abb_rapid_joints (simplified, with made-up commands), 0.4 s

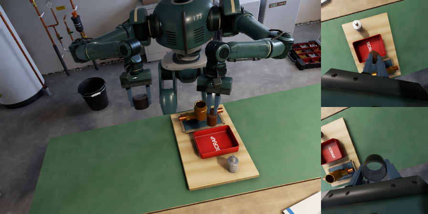R joints 95 47 -79 109 -96 93 -124, 486 -188 203, 29 3 -96, 8 -100 -1, 57. L joints 87 25 -71 89 -105 94 43, 543 74 189, 28 -11 -96, -32 -95 1, 12. Torso joints 333. Base. Camera 1154 -6 777, -73 -12 -67, -4 99 -14
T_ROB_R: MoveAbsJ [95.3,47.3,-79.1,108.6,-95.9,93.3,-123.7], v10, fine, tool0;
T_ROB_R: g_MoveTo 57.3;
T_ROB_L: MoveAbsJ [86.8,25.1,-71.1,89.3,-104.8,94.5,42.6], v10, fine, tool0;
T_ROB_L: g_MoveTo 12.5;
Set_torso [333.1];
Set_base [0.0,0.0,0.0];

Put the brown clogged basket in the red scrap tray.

T_ROB_R: MoveAbsJ [95.3,47.3,-79.1,108.6,-95.8,93.4,-123.7], v10, fine, tool0;
T_ROB_R: g_MoveTo 45.5;
T_ROB_L: MoveAbsJ [82.7,24.2,-73.8,83.2,-109.5,88.4,39.8], v200, fine, tool0;
T_ROB_L: g_MoveTo 0.0;
Set_base [-0.1,0.0,0.0];
